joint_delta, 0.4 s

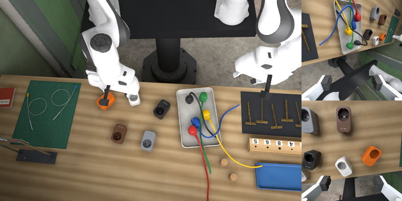R joints -23 18 42 119 -24 42 47, 638 -189 164, 15 -3 -99, -23 -97 -1, 80. L joints 6 6 -11 117 40 66 -25, 619 306 245, 0 -58 -82, 0 -82 58, 76. Camera 1069 50 1083, -39 -10 -92, -4 100 -9

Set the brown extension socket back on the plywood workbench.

R485465515532532498484500 L500500500501500499500500
